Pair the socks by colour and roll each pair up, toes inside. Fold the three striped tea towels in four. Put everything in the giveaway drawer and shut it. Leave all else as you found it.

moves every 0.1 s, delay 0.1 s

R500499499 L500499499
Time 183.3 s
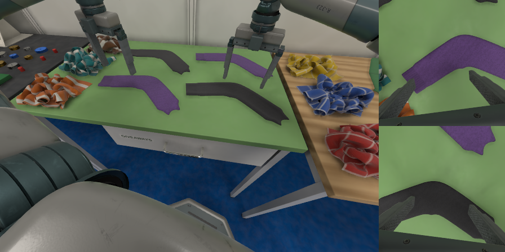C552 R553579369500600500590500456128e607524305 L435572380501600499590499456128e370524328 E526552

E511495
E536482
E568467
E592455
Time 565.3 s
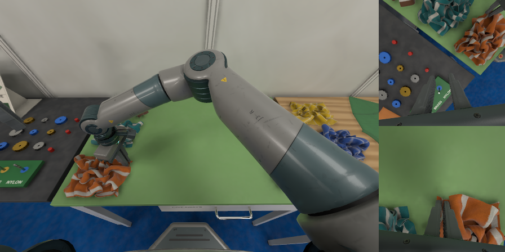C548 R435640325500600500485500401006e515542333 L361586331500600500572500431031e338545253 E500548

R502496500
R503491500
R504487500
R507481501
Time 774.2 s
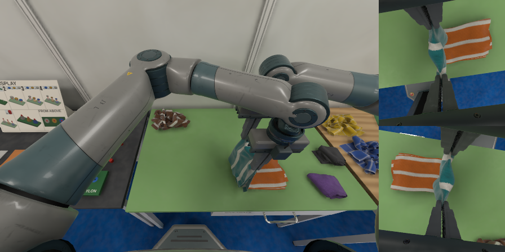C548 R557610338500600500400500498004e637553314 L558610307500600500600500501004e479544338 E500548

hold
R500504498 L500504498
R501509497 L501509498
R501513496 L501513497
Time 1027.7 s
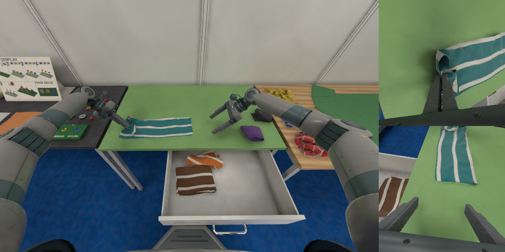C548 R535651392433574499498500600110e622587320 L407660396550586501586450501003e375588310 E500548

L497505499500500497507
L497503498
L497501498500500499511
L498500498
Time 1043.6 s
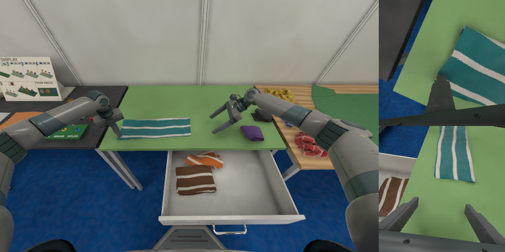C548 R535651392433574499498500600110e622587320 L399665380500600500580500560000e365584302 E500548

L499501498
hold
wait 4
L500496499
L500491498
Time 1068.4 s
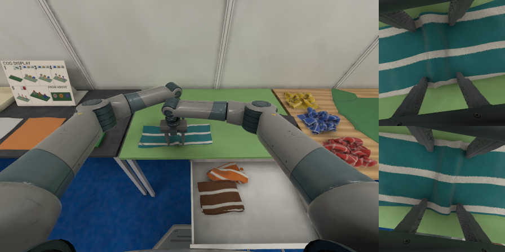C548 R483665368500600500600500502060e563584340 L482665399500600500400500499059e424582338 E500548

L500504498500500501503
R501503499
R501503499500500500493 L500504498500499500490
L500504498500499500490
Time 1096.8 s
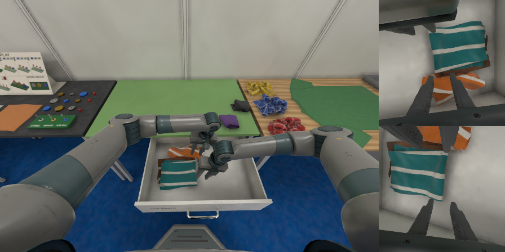C548 R519683327472596499596528503039e619593319 L510671356481598500402481493038e441594335 E500548

R511496499 L478462496500496492500
R510496500 L477465496500495493503
R510497502503498503500 L474468496501491494500
R508498505505496506500 L472470497501486495500
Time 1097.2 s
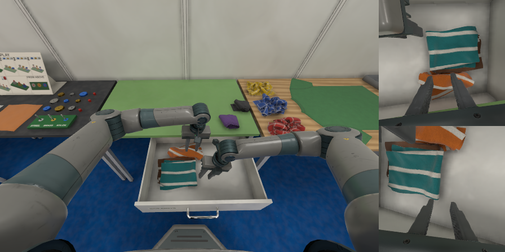C548 R523682327472596499596528503039e621592318 L504661356488599500401488489041e431591336 E500548

R508499509507494509500 L469472496501482496500
R508500513508493510500e522494484 L467473497501480497500
R508501518509493510500e521493485 L465475496501479497500
R508501521509492511500 L463476497500479497503
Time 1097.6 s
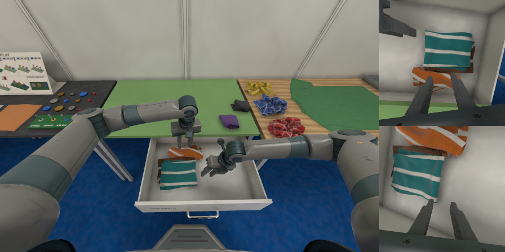C548 R525682331462592505592537512039e629590312 L493651355493600499406493467041e415588334 E500548

R507501524509493511500 L462477497500479497500
R506501525509493511500 L461478497501479497500
R505502526509493510500 L461480497501479497500
R504502526509493510500 L461482497501479497500
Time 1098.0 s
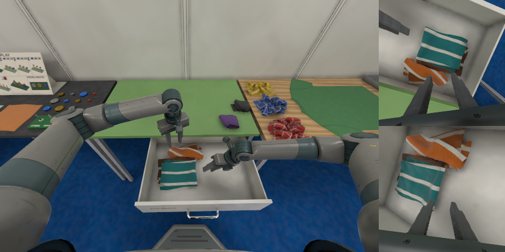C548 R527683338452587509586545522039e633589309 L482645354497600499414497449044e406587331 E500548

R503502525509493510500 L461483497501479497500
R501502524509493511500 L462484498501479498500
R499502522508493510500 L463486498500479499500
R498503521508494509497 L463488500500478499503
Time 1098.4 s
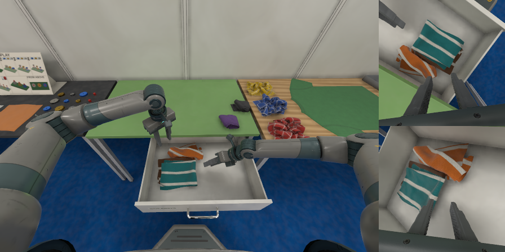C548 R528684347440579513577553535039e636587308 L469639354500600500431500428044e390584324 E500548

R496503521508494509500 L463489500500478499500e471492484
R496505521507494508500 L463490502500478500500e471491484
R496507521507495508500 L463491502500478500500
R497507521508495508500 L463491504500478500500
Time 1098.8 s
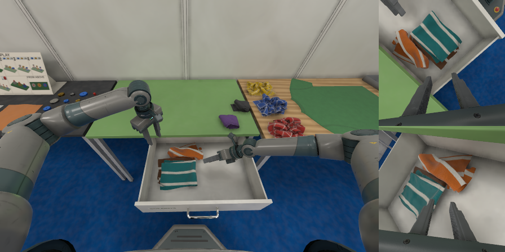C548 R527685353433573514570557543036e634586310 L459637354500600500447500415047e383582320 E500548

R496508519508495509500 L464491504500478500500
R497508518508494509500 L466492504500478500503
R497509518507494509500 L467493504500478500500
R497510517507495508500 L469494504500479500500
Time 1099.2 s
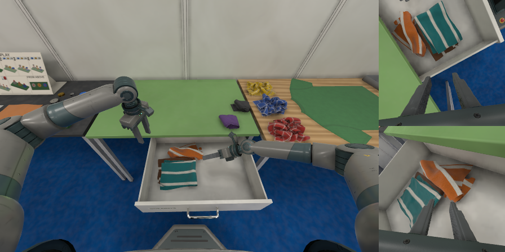C548 R526689360425564515561560552036e632601303 L446634356501600500473500404050e373580313 E500548

R498512516505496506500 L470494504500480500500
R499515515504498504500 L473495503500482500500
R499517515 L475495503500483501500
R500518514 L478495502500485501500
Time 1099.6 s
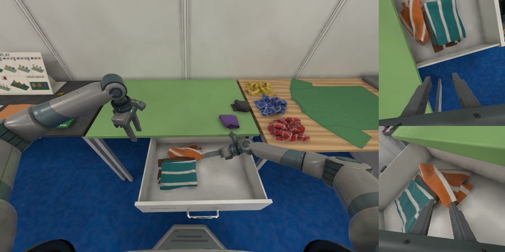C548 R526692365421559514556561557036e629609300 L438632357501600500491500400050e369579309 E500548

R500513510e486509505 L484496501500489500500
Re492503505 L491498500500494500500
hold
R500500500
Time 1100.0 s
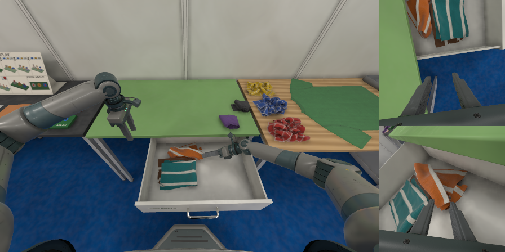C548 R526697368420559515555560557036e624613300 L433632357500600500503500400050e366578307 E500548

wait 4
R500500501
R499502503
R499503504
R499503504
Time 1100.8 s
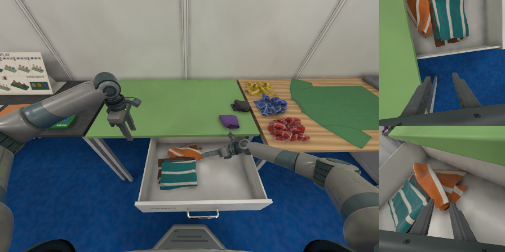C548 R525697369420559515555560557036e623614301 L433632358500600500503500400050e366578307 E500548

R498504503
R497504502
R494505502
R491506502
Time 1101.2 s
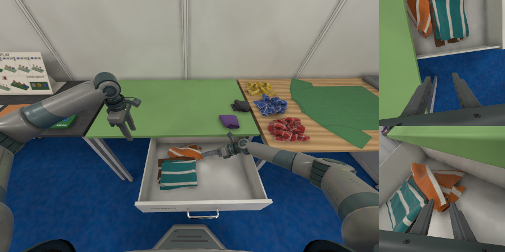C548 R525699370421559515555560557036e621615301 L433632358500600500503500400050e366578307 E500548

R490506501
R490506501
R491504501
R492503500
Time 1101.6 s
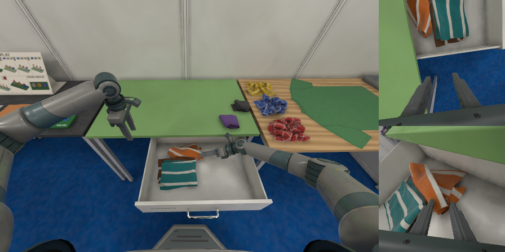C548 R522701371420559515555560557036e618617302 L433632357500600500503500400050e366578307 E500548

hold
hold
hold
R499500499500500500490
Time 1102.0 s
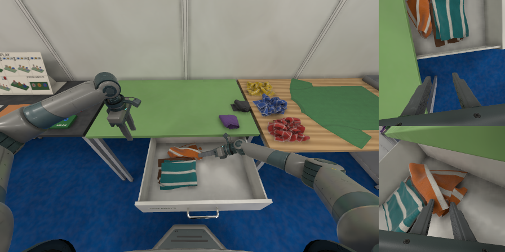C548 R520701371421559515556560557036e617617303 L433632358500600500503500400050e366578307 E500548

R498500499500500500490
R498500499500500500490
hold
R500498499500500500509
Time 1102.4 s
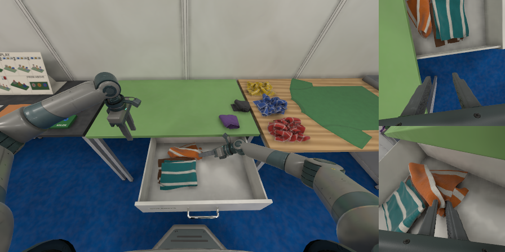C548 R520702371421559515556560557019e617617302 L433632357500600500503500400050e366578307 E500548

hold
hold
hold
R500499499500500500490
R500499499500500500490
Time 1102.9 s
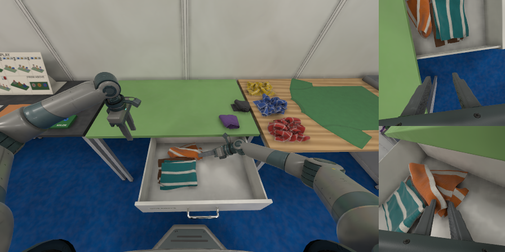C548 R520702371421559515556560557028e617617303 L433632358500600500503500400050e366578307 E500548

hold
R500499499500500500503
R500499499500500500494
R500498499
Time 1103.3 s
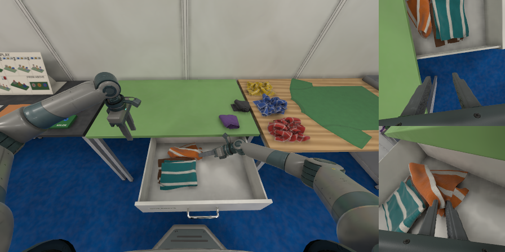C548 R520702371421559515556560557021e617617303 L433632357500600500503500400050e366578307 E500548

hold
R500498499
hold
hold
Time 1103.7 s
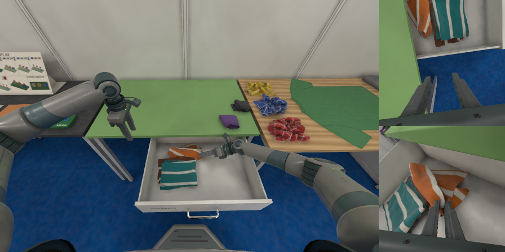C548 R520701371421559515556560557012e617617303 L433632357500600500503500400050e366578307 E500548

R500499499500500500495
hold
R500499498500500500495
hold
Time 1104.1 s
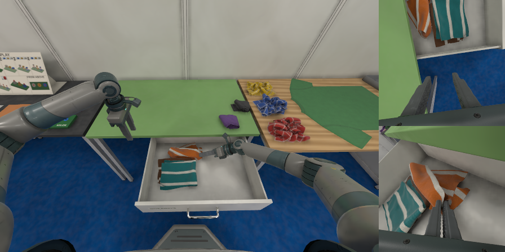C548 R520701371421559515556560557003e617617303 L433632357500600500503500400050e366578307 E500548

hold
R500499499
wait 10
R501496498500501499500
R502493496500503497500
R504490495501504496500
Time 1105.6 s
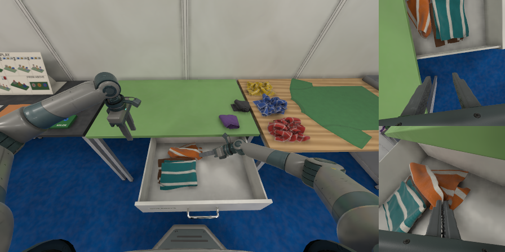C548 R520701370421559515556560557003e619616303 L433632357500600500503500400050e366578307 E500548

R506488495501504496500
R507487495501504496500
R509486496500503496500
R509485496500503496500
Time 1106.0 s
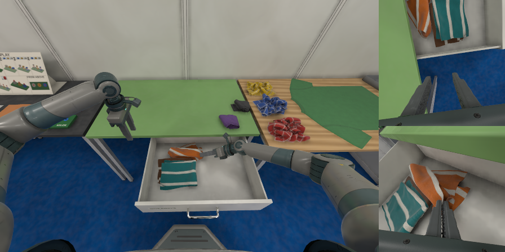C548 R521698369425563520562557555003e624609305 L433632358500600500503500400050e366578307 E500548

R511485496500503496500
R512483496502501495500e511467515
R514482497504498494500
R516480498505495493500
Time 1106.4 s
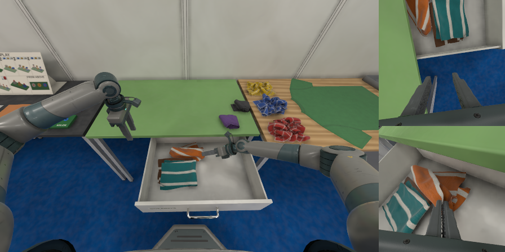C548 R525693368428566522566553554003e628599309 L433632357500600500503500400050e366578307 E500548

R518480498505494492500
R521478498506493492500
R522477498506493492500
R523476498506493492500
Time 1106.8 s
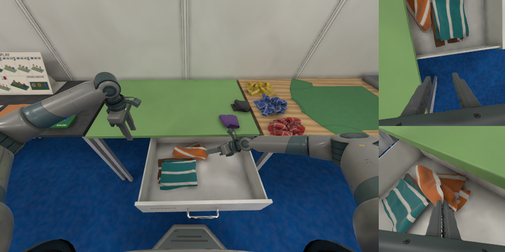C548 R531687368433571522566544561003e632588311 L433632357500600500503500400050e366578306 E500548

R523476498506494492500e512470502
R522477499506494492500e512469501
R520477499506493493500e511472500
R518478499507490493500 L500499499
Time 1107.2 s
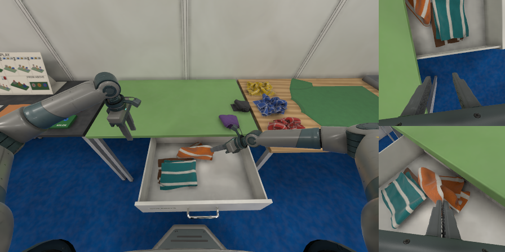C548 R538680368437575523565534568003e636578312 L433632357500600500503500400050e366578307 E500548

R516478499508487494500
R516478499510484495500
R515479499510483496500
R515479500510483496500
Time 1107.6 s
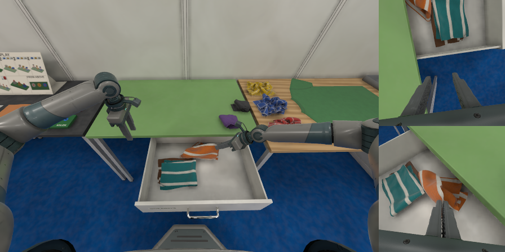C548 R544673368439577521556523579003e640573309 L433632357500600500503500400050e366578307 E500548

R514479501510483495500
R514479502510483495500
R513479503511483495500 L500499499
R513480503511483496500
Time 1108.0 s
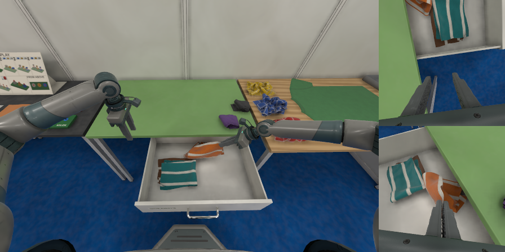C548 R548667369440578518541511590003e643571306 L433632357500600500503500400050e366578307 E500548

R513480504511483496500
R512481504510483496500
R512481504510483495500e502492500
R511481505510483495500e501491501
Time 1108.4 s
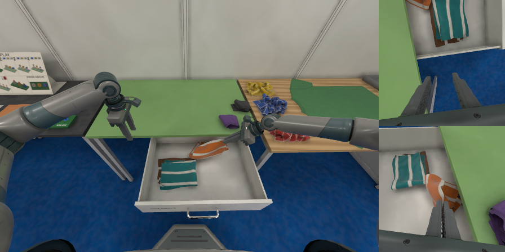C548 R552661370440578515524499597003e645570304 L433631357500600500503500400050e366578307 E500548

R510482505510484495500
R507487503507488497500
R504492501
hold
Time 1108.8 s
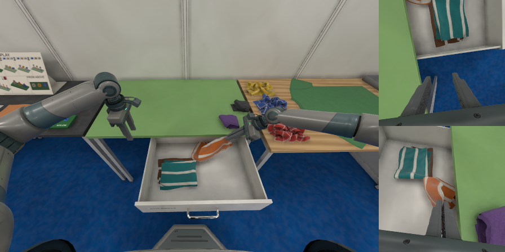C548 R555656372441580513507489599003e646568304 L433632357500600500503500400050e366578307 E500548

hold
hold
hold
hold
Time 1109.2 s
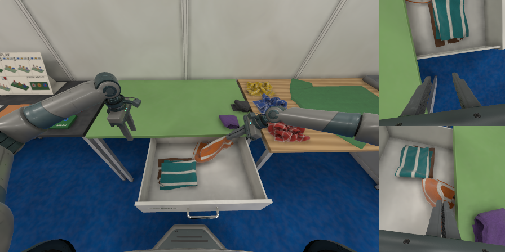C548 R556656372441580513506488599003e646568304 L433632357500600500503500400050e366578307 E500548

hold
hold
hold
hold
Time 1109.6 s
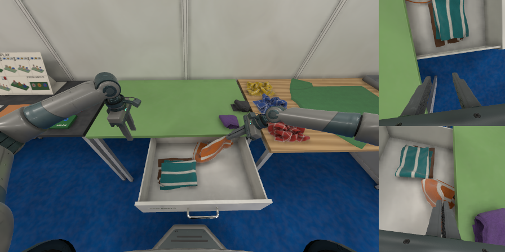C548 R556656372441580513506488599003e646568304 L433632357500600500503500400050e366578307 E500548

hold
hold
R502485496
R504470493
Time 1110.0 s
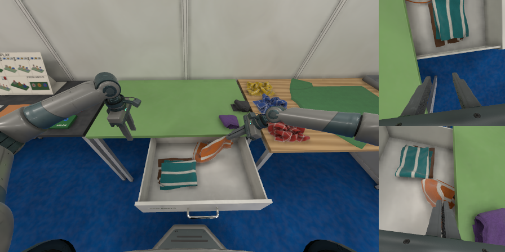C548 R556656372441580513506488599003e646568304 L433632357500600500503500400050e366578307 E500548

R505458490501500499500
R505454488e512478488
R504452487e511475489
R504452487
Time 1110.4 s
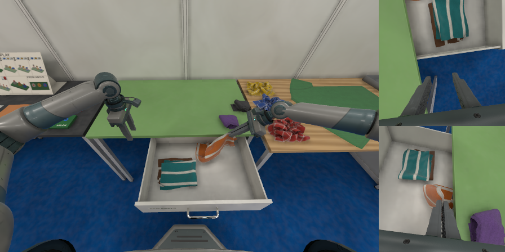C548 R557643369442580514506487599003e651560299 L433632357500600500503500400050e366578307 E500548

R503452487
R502452486
R500452485498499500500
R499452483496497500500
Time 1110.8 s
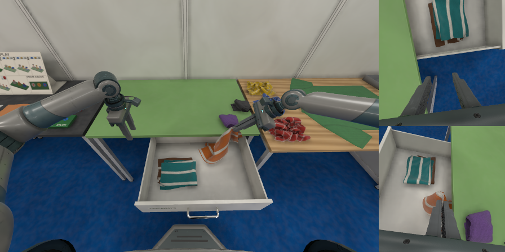C548 R558628365442580514506487599003e654553294 L433631358500600500503500400050e366577307 E500548

R498452482495496500500e502482497
R497452481494496500500e501481498
R496452480494496500500e501480498
R495453480494496500500e498481502
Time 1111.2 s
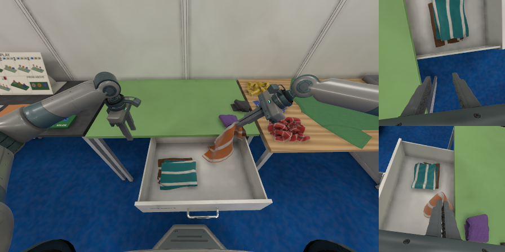C548 R558614360442581508503492600003e655548293 L433632358500600500503500400050e366578307 E500548

R495452480494495500500
R494452482495495499500
R494452483
R492452485498498500500
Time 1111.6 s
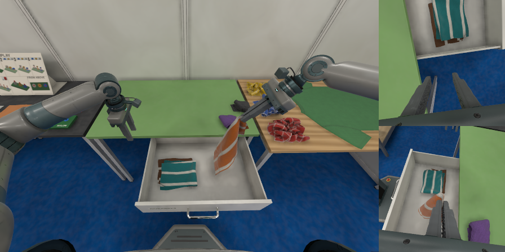C548 R556599354442581500498498600003e655543293 L433632358500600500503500400050e366578307 E500548

R491452486
R490452487e496479501
R489452488
R489454490
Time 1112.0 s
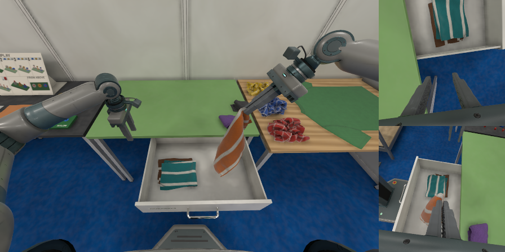C548 R554584350442581499498499600003e654536293 L433632358500600500503500400050e366578307 E500548

R491466492
hold
hold
hold
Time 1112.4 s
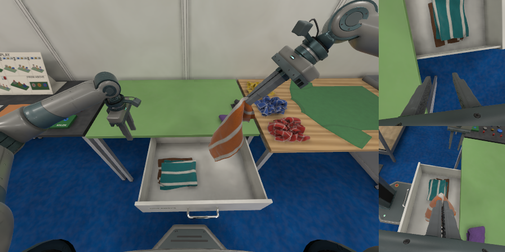C548 R551573348442582499497500600003e653532293 L433631358500600500503500400050e366578307 E500548

hold
hold
hold
hold
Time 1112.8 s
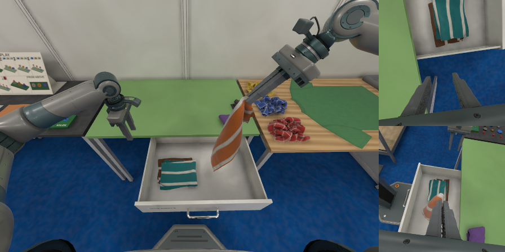C548 R551573348442581499497500600003e653532293 L433631358500600500503500400050e366578307 E500548

hold
hold
hold
hold
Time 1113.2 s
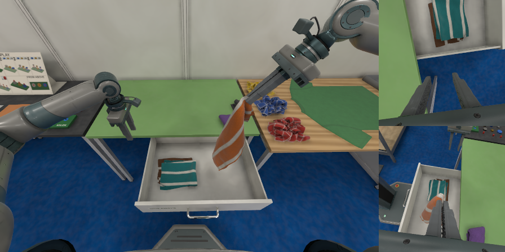C548 R551573348442581499497499600003e653532293 L433631358500600500503500400050e366578307 E500548

hold
hold
hold
hold
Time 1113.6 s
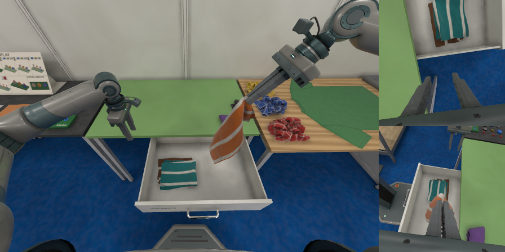C548 R551573348442581499497500600003e653532293 L433631358500600500503500400050e366578307 E500548

hold
hold
hold
hold
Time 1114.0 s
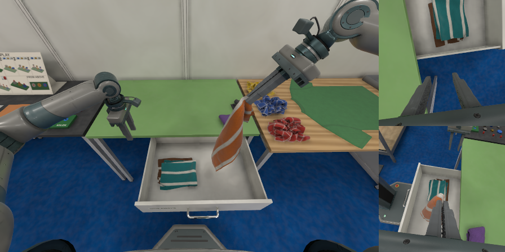C548 R551573348442581499497500600003e653532293 L433631358500600500503500400050e366578307 E500548

hold
hold
L512505497500500495500
L524511495500500489500
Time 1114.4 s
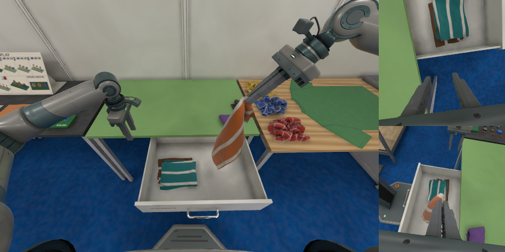C548 R551573348442581499497499600003e653532293 L433632358500600500503500400050e366578307 E500548

L534517493500500485500
L538519493501500483500
L539520493501500483500
L540521493501501482500
